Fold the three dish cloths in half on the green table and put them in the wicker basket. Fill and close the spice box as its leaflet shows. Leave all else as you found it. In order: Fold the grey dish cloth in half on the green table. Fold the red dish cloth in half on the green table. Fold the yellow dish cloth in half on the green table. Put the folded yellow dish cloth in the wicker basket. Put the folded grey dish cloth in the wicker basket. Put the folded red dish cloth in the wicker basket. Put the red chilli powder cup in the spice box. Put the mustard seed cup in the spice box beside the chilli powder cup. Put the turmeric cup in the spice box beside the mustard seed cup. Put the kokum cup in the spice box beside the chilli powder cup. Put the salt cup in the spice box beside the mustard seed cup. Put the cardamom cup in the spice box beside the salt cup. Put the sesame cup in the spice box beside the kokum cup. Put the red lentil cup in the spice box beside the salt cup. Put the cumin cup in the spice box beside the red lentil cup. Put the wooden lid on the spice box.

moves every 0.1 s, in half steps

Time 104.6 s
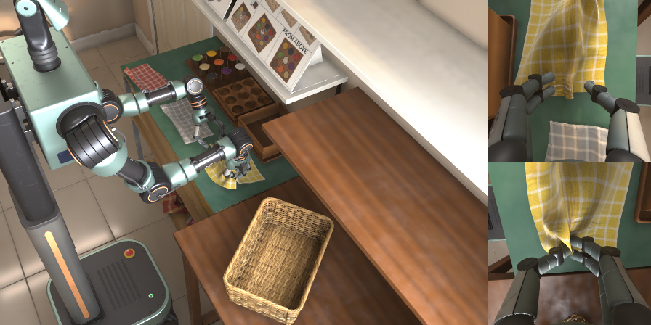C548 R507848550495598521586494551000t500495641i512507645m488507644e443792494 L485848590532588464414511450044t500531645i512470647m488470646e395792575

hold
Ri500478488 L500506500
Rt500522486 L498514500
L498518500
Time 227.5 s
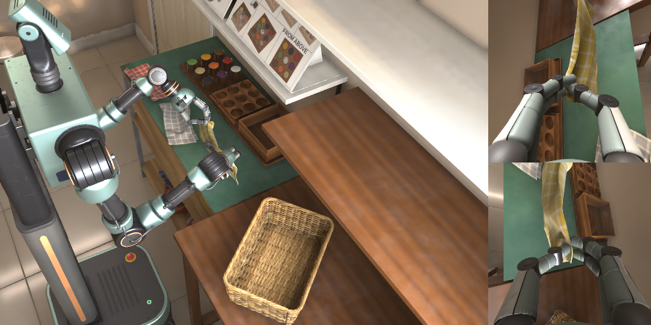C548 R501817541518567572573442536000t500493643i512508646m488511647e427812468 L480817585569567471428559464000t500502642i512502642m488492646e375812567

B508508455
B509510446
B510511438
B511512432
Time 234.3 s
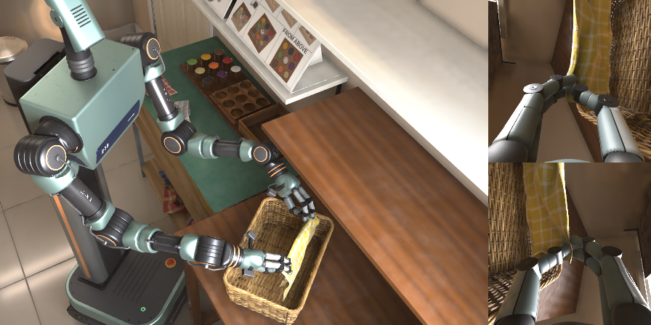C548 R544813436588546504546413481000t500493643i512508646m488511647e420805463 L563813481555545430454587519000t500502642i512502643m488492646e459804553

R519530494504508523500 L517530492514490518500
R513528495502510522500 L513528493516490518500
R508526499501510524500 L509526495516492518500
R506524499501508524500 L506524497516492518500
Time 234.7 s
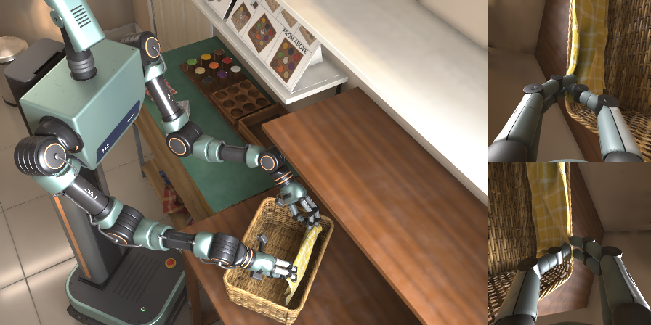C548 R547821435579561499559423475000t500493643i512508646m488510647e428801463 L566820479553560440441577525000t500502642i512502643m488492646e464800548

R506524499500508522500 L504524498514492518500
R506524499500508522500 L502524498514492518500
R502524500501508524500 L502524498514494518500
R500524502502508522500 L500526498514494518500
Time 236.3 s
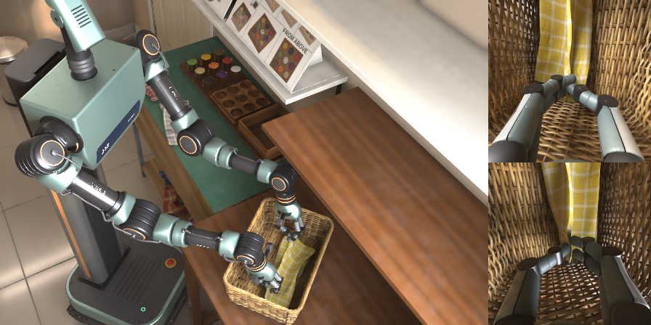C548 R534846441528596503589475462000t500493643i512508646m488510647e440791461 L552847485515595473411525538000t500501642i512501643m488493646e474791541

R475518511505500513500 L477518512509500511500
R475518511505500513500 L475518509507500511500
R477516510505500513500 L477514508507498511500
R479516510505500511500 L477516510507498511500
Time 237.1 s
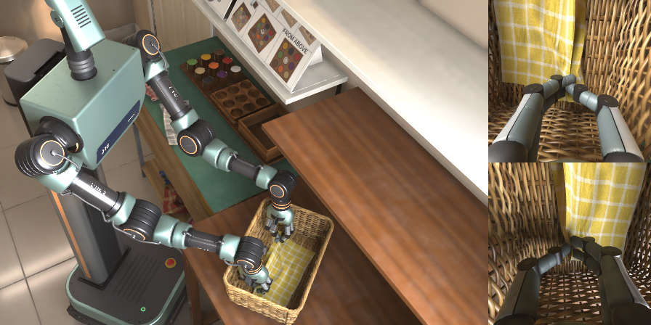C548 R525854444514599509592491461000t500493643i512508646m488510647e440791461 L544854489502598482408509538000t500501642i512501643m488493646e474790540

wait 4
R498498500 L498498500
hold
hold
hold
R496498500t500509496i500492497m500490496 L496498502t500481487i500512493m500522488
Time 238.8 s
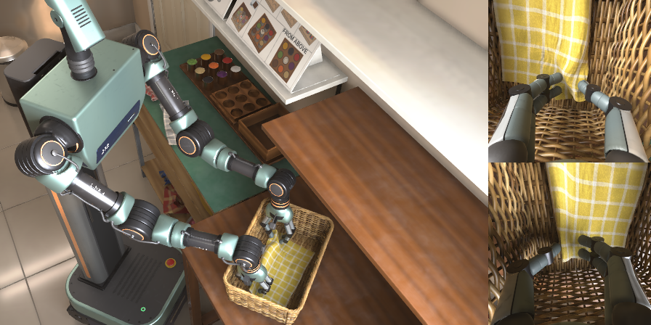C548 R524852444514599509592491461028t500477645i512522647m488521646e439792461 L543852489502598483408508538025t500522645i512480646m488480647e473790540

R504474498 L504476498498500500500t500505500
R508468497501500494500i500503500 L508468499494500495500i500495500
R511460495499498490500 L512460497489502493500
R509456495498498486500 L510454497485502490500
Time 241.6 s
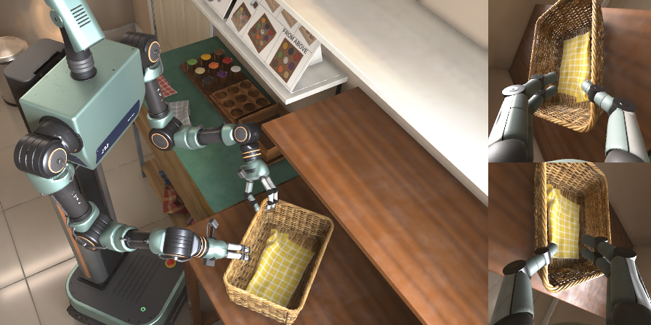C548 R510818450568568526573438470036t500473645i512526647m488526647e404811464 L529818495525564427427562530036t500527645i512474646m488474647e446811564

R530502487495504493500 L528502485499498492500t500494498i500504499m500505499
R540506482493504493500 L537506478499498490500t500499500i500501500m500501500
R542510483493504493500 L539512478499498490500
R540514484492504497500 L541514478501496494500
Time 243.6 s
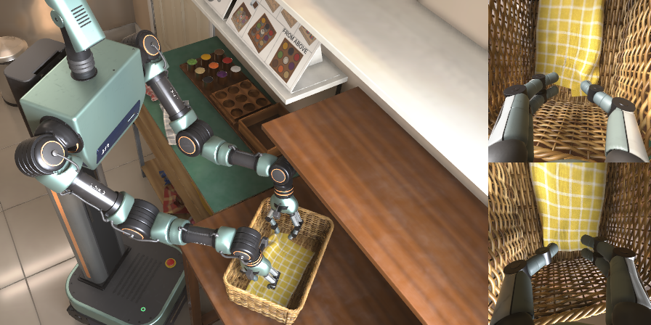C548 R529840442525597506590480462034t500474645i512525647m488525647e439793462 L547841486508595469410520538033t500526645i512476646m488475647e472792542

hold
Rt500503500i500498500m500497500 Lt500499500m500501500
R494502501504500504500t500506499i500495499m500495499 L496500500500500502500i500501500
R490504501507500513500t500502500i500498500m500498500 L494506499502500504500
R488508501508500519500t500508498i500493499m500494499 L494512501501500508500
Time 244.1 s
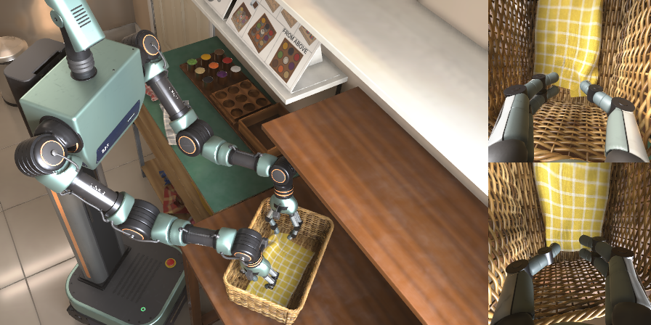C548 R528841442520597509591484462027t500478645i512522646m488522646e440792461 L547841486507595469409519538031t500525645i512476646m488476647e473792542

R485516504510500521500t500499500i500501500m500501500 L492518501503500510500
R483524504512500521500 L494524501503500510500
R483528504512500523500t500496501 L494530501501500510500
R483532504510500521500 L494536503501500508500
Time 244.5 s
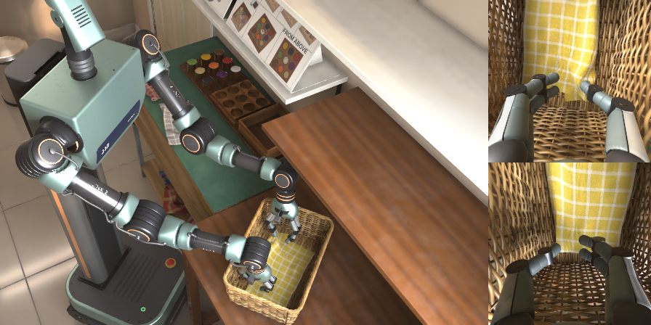C548 R525847443504599517592503461028t500477645i512522646m488522646e446785456 L546847486499596470408511538031t500525645i512476646m488476646e476789542

R483534506506500515500 L494540503
R483538506505500511500 L494538501
R487534505503500506500 L494534501500500500500
R492520503 L496520502
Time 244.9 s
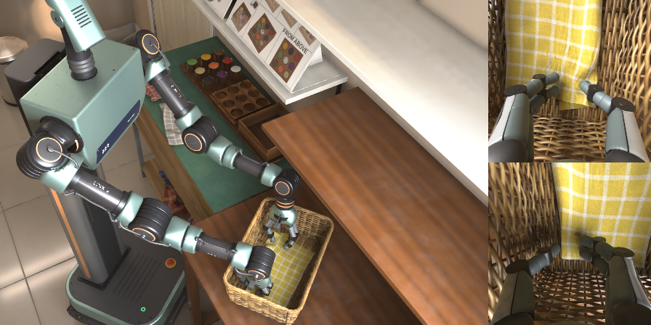C548 R522855444495598521591513462029t500477645i512523646m488523646e450779453 L545855486497596471408509538031t500524645i512476646m488476646e478789543

Lt500501500
Rm500501501
Lt500502501
Rm500501502
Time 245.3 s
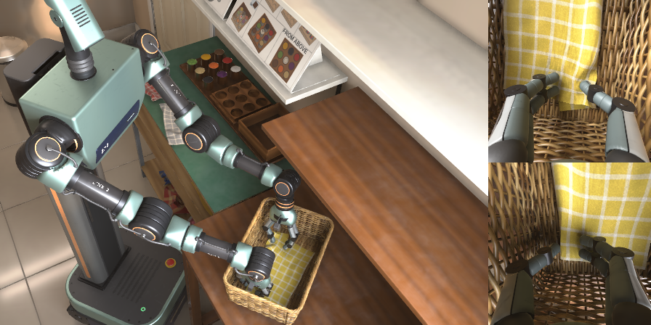C548 R522855444495598521591513461028t500477645i512523646m488521645e450778453 L545855486497596471408509538031t500525645i512476646m488476646e478788542

R494504503497500494500
R494504503494500485500t500502500i500498500m500500502 L498504502
R494504503494500481500t500509497i500493498m500496499
R496504502494500483500t500518493i500486496m500489496
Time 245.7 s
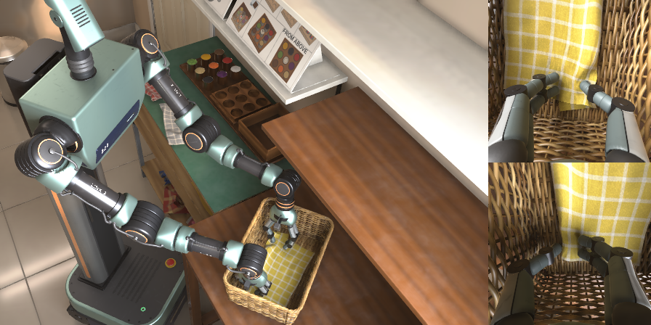C548 R522855444506598517592501461020t500482644i512519645m488519646e443787456 L545855486497596471408509538031t500525645i512476646m488476646e479788542

R496504502493500487500t500521492i500484495m500485495 Lt500493498i500506498m500506498
R496502502495500489500t500513495i500489497m500489497 Lt500484494i500513496m500513496
R498500502497500492500t500503500i500496500m500496500 L496504504500500498500t500474489i500520493m500521493
Rt500501501i500498500 L496500504t500473487i500521492m500522492
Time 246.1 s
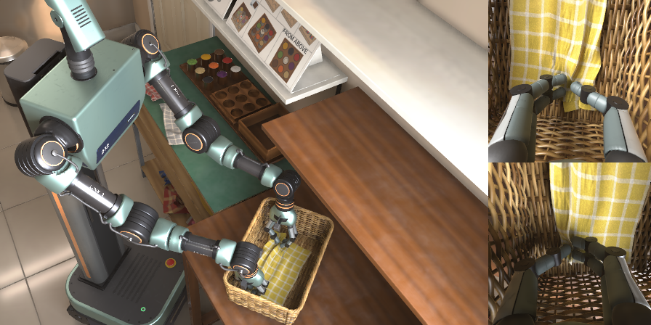C548 R522856444513598513592494461000t500493640i512510644m488510643e438793459 L545856486497596471408509538000t500505638i512491641m488491642e478788543

R500498500498500496500t500498502i500500501m500500501 L496498502498500496500t500483492i500515495m500516494
R500498500498500496500t500494504i500503502m500503502 Lt500496500i500506499m500506499
R502498500498500496500t500491504i500505503m500506503 L498498500498500498500t500517510i500488507m500488507
R502500500498500496500t500494503i500504502m500505503 L498496502498500496500i500489506m500489506
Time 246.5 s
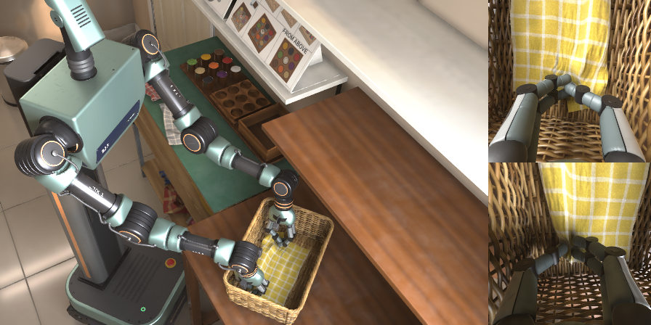C548 R523856444515598512592490461008t500487644i512513646m488511645e437794460 L545856486500595470408511538000t500506641i512491644m488493643e477790543

R502500500498500496500t500501500i500499500m500501501 L498498502498500496500t500514507i500492504m500489505
R500500500498500496500t500507498i500494498m500496499 Lt500503503i500500501m500496503
R502500498t500516493i500487495m500489496 L498500500498500498500t500493498i500507498m500504499
R504498498t500523487i500481491m500482492 L498498502t500483492i500515494m500512495
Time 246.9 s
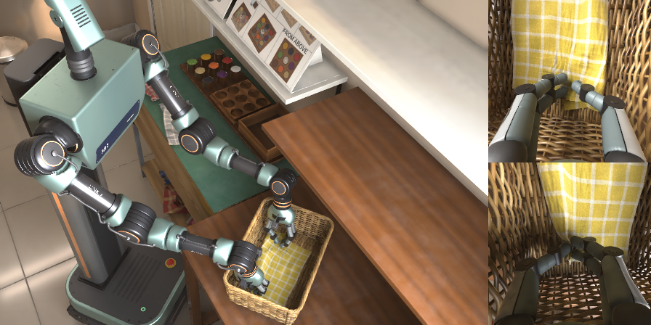C548 R523856444518598511591488461000t500493643i512509645m488509644e437794461 L545856486502595469408514538002t500510644i512490645m488491645e475791543

R504496496t500524485i500480490m500481490 Lt500473484i500522489m500521490
R504496498 Lt500477486i500519490m500519490
R502496498 L496496500t500482489i500516492m500516492
Rm500481490 Lt500507506i500497504m500497504
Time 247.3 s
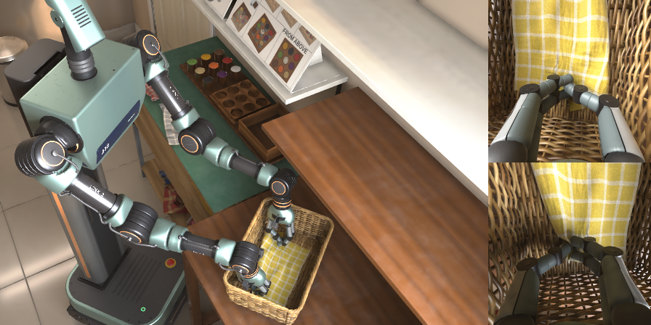C548 R524856443518598511591488461000t500493642i512509644m488508644e438794460 L545856486502595469408514538000t500500639i512497643m488497643e474792543

Lt500507506i500497504
R498496502 L498496502t500505505i500499503m500499503
R502488500 L502488500t500500502i500503501m500502501
R504480498 L504480498t500497501i500505500m500503501
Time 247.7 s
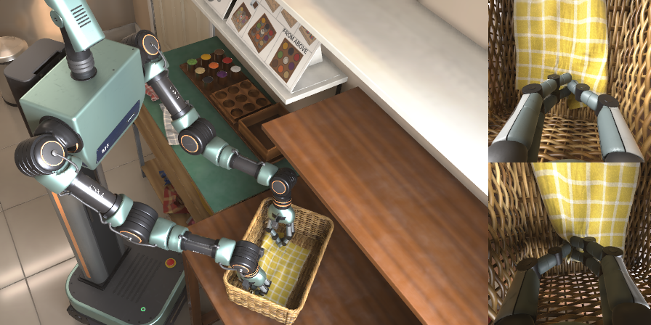C548 R525854443517598511591488461000t500494642i512508644m488508644e438793460 L545854486502595469408514538000t500505645i512496647m488496647e474792543

R506476499 L506478499t500496500m500504500
Rm500481491 L502486500t500492496i500508496m500507497
Lt500479488i500518491m500517491
Lt500501499i500499499m500499499
Lt500502501
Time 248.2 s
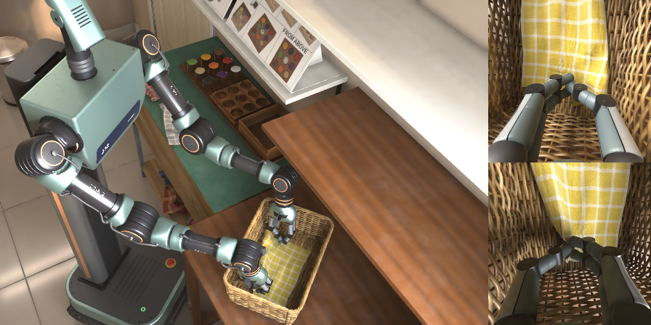C548 R526852443518598511591488461000t500494642i512507644m488507644e439792460 L546852486502595469408514538000t500503645i512498647m488498647e475791543

Rt500523485 Lt500503501
Lt500498499i500502499m500502499
Lt500499499i500502499m500502499
hold
Lt500499500
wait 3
Lm500501500
Li500501500
Lt500500499
hold
hold
Lt500498500i500502499m500502499
hold
hold
Lt500499500i500501500m500501500
hold
Lm500501500
Lt500500499i500501500m500500499
L498496502t500501500
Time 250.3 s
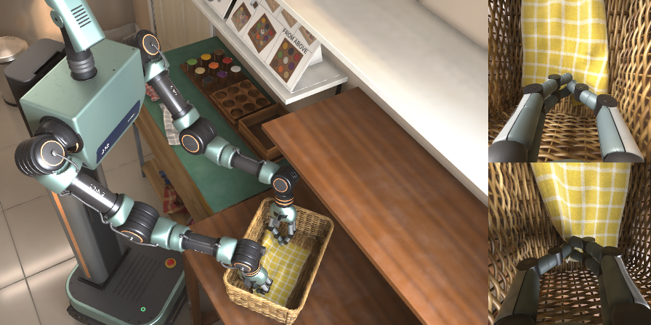C548 R526852443518598511591488461000t500494642i512507644m488507644e439792460 L546852486502595469408514538000t500505645i512496647m488496647e475791543

L498486502t500503500i500498499m500497499
L496478502t500504500i500497499m500497500
L495478506504500502500t500513501i500487500m500487501
L493482511508500505500t500505500i500494500m500495500
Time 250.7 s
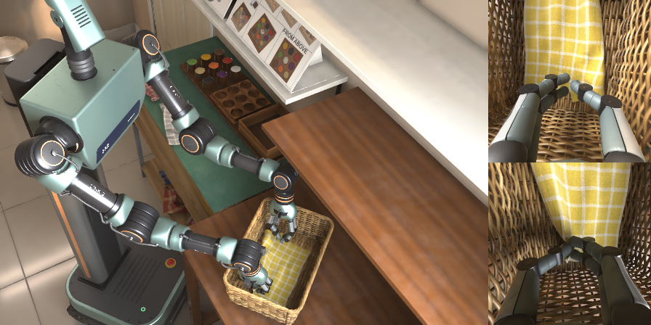C548 R526852443518598511591488461000t500494642i512507644m488507644e439792460 L546848487501596471408512538006t500512646i512490646m488489647e475791543

L491490513506500505500t500510500i500489500m500489500
L491498511504500504500t500515500i500484500m500485500
L491504509502500504500t500517500i500482500m500482500
L493506505m500487500
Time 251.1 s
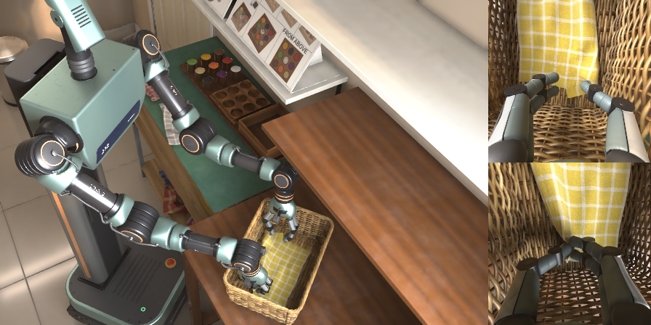C548 R526852443518598511591488461000t500494642i512507644m488507644e439792460 L544848488498596473408509538037t500528646i512474647m488474647e475791543

L494512503t500506500
L496514502
L498516500
L498518500
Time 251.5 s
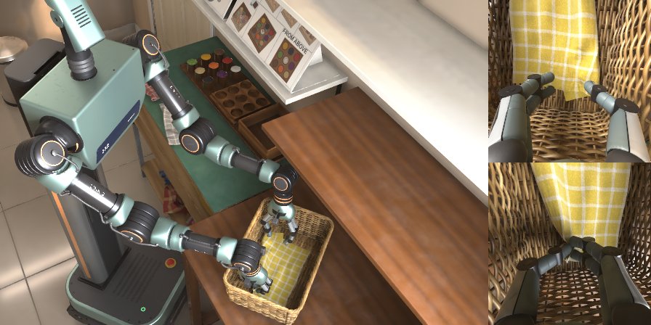C548 R526852443518598511591488461000t500494642i512507644m488507644e439792460 L544852488498596473408508538044t500531646i512469646m488470646e475791543

L498518502
L498516502
L498514502
L498510502
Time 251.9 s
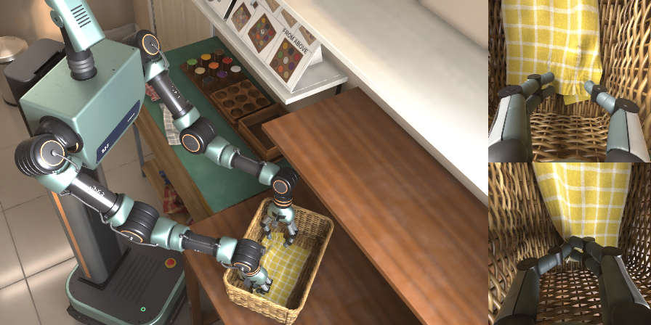C548 R526852443518598511591488461000t500494642i512507644m488507644e439792460 L544855488498596473408508538044t500531645i512469646m488469647e476791543

L498508502
Lt500499500
Lt500492498i500506499m500506499
R500498500 Lt500483495i500513497m500513497
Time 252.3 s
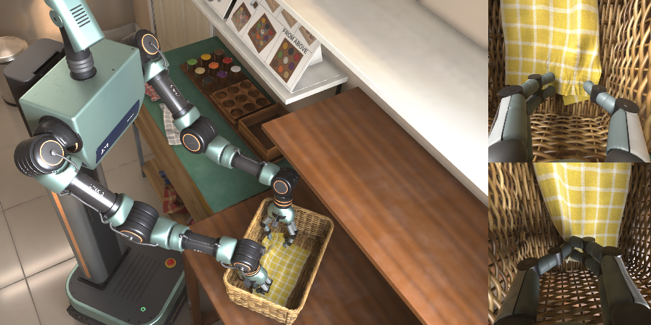C548 R526852443518598511591488461000t500494642i512507644m488507644e439792459 L544855488497596473408508538038t500527644i512472646m488472646e476790543

Lt500473490i500521494m500521494
L498504502498500496500t500472488i500523492m500523492
Lt500482493i500516495m500517495
Lt500494499i500508499m500508499
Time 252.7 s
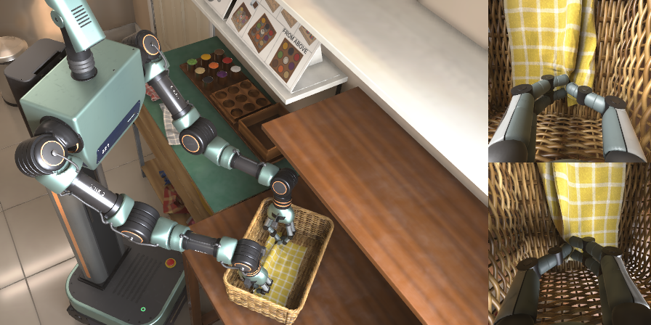C548 R526852443517598511591488461000t500494642i512507644m488507644e439792460 L544856488499596472408510538000t500504636i512491641m488490641e475791544

L496498502498500498500t500502503i500500502m500502501
Lt500511506i500493504m500495503
L498500502500500498500t500517507i500489504m500490504
L498500502500500498500t500515507i500491504m500491504
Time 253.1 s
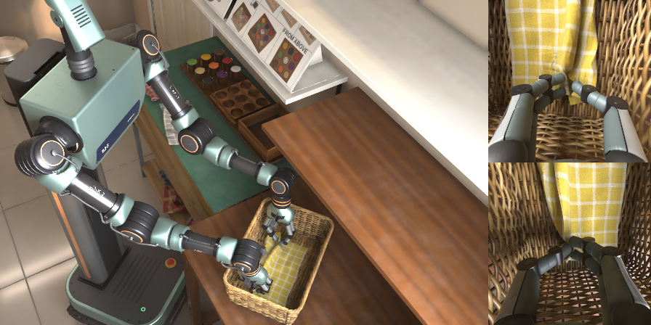C548 R526852443518598511591488461000t500494642i512507644m488507644e439792460 L544856489500596472408512538012t500514642i512484645m488485645e474792544

L496500502498500498500t500511505i500496502m500492504
L496502502498502498500t500507504i500498501m500496502
L496504502498500498500t500494499i500508498m500508498
L496506502498500496500t500483493i500516494m500518493
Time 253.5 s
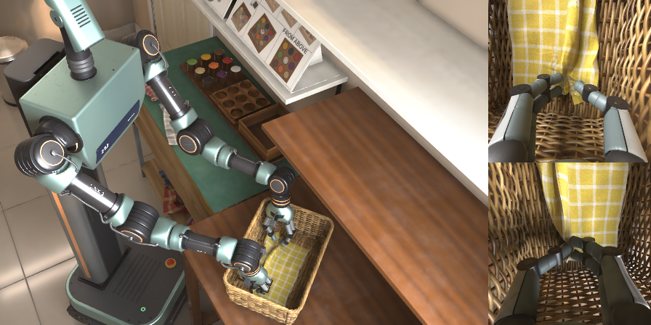C548 R526852443518598511591488461000t500494642i512507644m488507644e439792460 L544856489502596471409514538012t500514644i512485646m488484646e473793544

L496504502499500494500t500473485i500524489m500525488
L496498502497500492500t500477487i500521491m500521491
hold
L498500502498500496500
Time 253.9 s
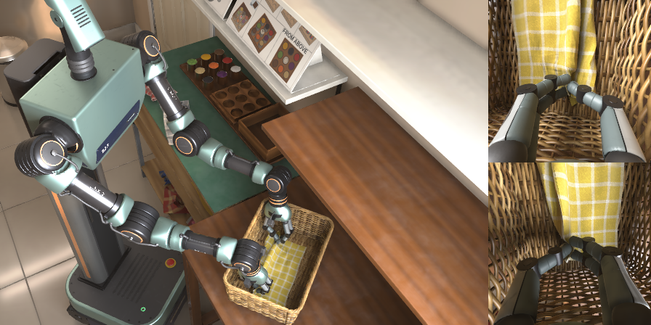C548 R526852443518598511591488461000t500494642i512507644m488507644e439792459 L543855489506595469409518538000t500505640i512494643m488491644e470796545

Lt500481489i500516493m500519491
Lm500519491
Lt500480488i500516492
Lm500520490
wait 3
L498500500
L500494500
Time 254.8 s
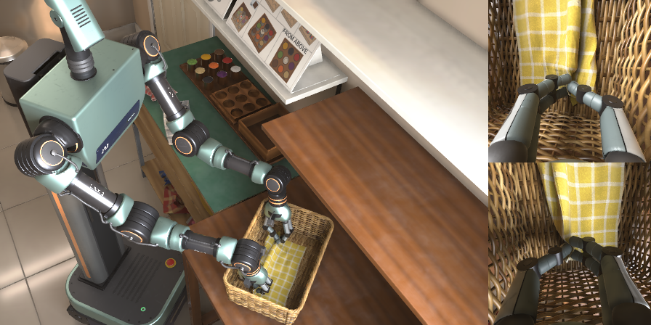C548 R526852443518598511591488461000t500494642i512507644m488507644e439792459 L544855489507595469410519538000t500505641i512495643m488492644e469796545

L502488498t500479488
L502486498
L502484498i500515492
L504482498t500480487m500518490
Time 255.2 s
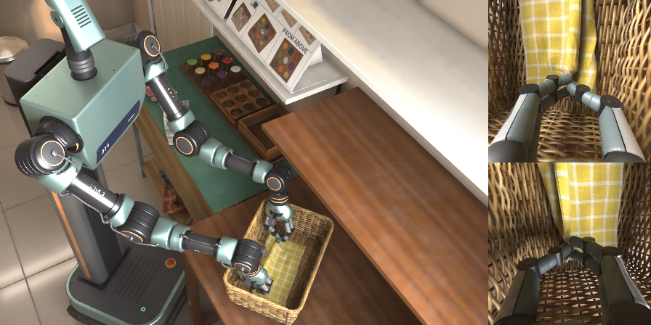C548 R526852443517598511591488461000t500494642i512507644m488507644e439792460 L544853488507595469410519538000t500504641i512496643m488494644e470795545

L502486500m500518491
hold
hold
Li500516492
Lm500518490
Lt500479487
hold
Lm500519490
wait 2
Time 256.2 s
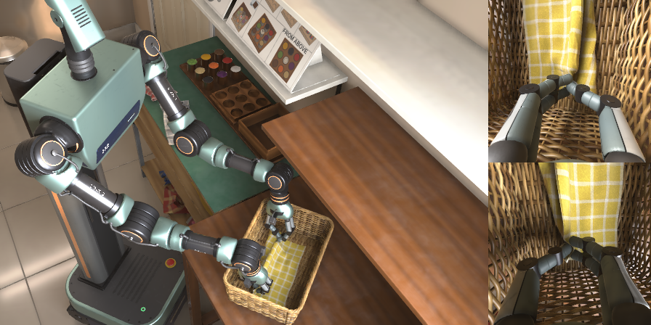C548 R526852443518598511591488461000t500494642i512507644m488507644e439792460 L545852488507595469410519538000t500504641i512497643m488494644e470795545

R504488498498500496500 L504488498498500498500
R510478497497500492500 L510478497498500496500
R515470496495500487500 L515472496499500492500i500516492
R517468496493500487500 L515470494499500492500
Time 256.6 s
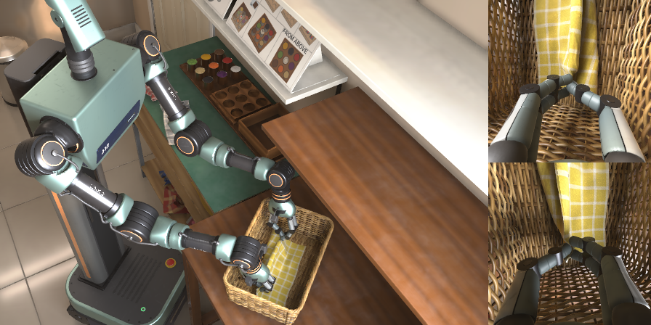C548 R529847442524597509590481462000t500494642i512507644m488507644e438793460 L548848487511594468410523538000t500504642i512497643m488494644e471794544

R519466494494500485500 L519466490499500492500
R521466492494500483500 L523464490497500490500t500478486
R525464491492500481500 L523466490494500485500
R525464491492498479500 L523466490490500481500
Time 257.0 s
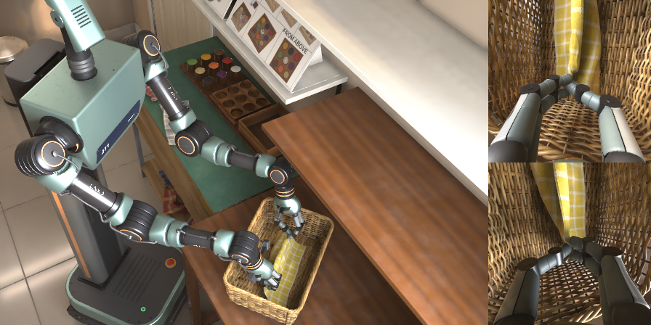C548 R534840440536593504587468463000t500494642i512507644m488507644e437794462 L553841485519592465413532537000t500504642i512497643m488495644e472793543

R525466491492498477500 L523466490488500479500m500520490
R523468490492500477500 L525466491486502480500
R523468490492500477500 L525468491488502481500
R523468490492498477500 L525470491488502479500i500516491
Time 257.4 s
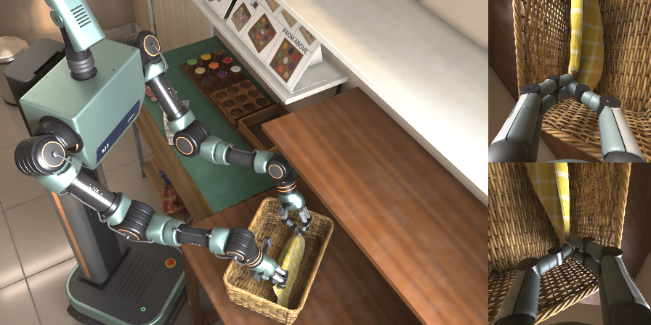C548 R540834437551586499581451466000t500494642i512507644m488507644e435796463 L559833482532584457419548534000t500504642i512497643m488495645e470795544

R523470490494498477500i500481491 L521472490488502481500t500477485
R519474490494498479500 L521472492488502481500i500516491
R517476492494500481500 L519474494490500483500
R515478494496500483500 L515478494492500485500
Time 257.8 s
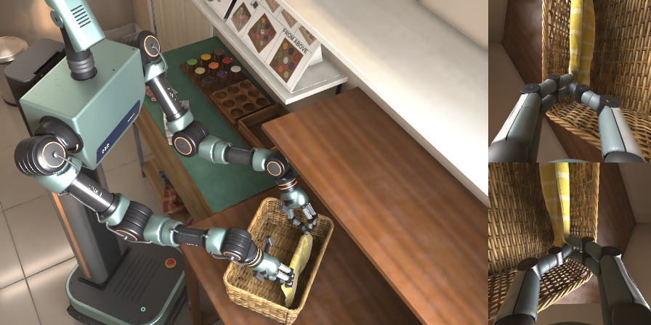C548 R545828435563577496573439469000t500494642i512507644m488507644e434797463 L564828480542576450427561530000t500504642i512498643m488495645e469796545

R515480496496498485500i500481490 L513480495491502487500
R511482495495498487500 L511484495493502487500
R504488496499500492500 L506490499
hold
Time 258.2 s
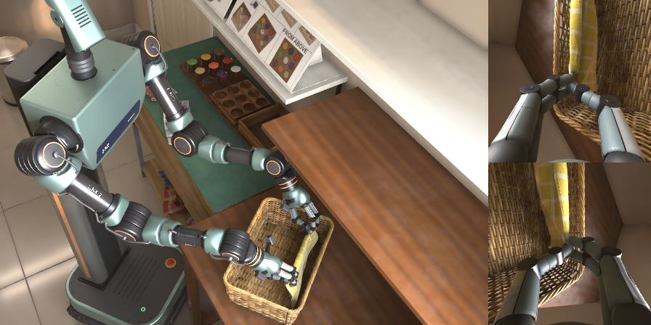C548 R548825434569572495568433471000t500494642i512506644m488507644e433797463 L566826479547571447432567529000t500504642i512498643m488495645e468797546

hold
hold
hold
hold
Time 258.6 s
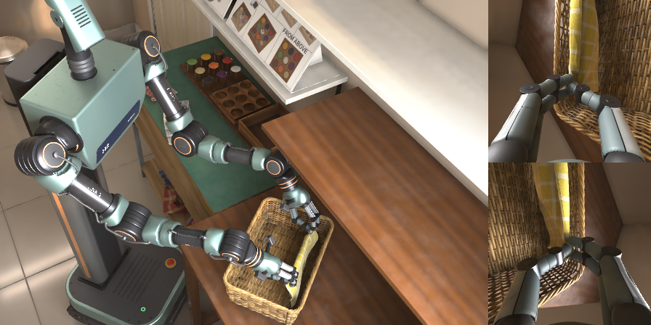C548 R548825434569572496568433471000t500494642i512506644m488507644e433798463 L566825479547571447432567529000t500504642i512498643m488495645e468797546

R498500502
hold
hold
hold
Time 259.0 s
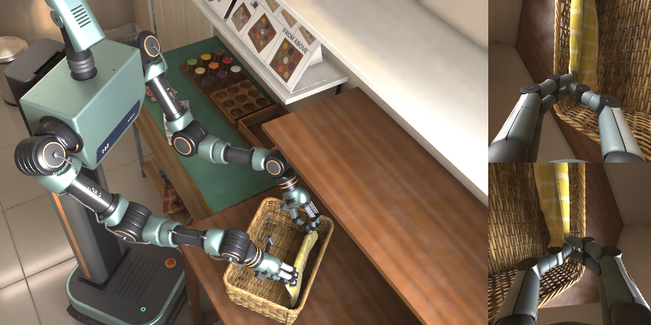C548 R548826434569572496568433471000t500494642i512506644m488507644e433798463 L566825479547571447432567529000t500504642i512498643m488495645e468797546

hold
hold
hold
hold
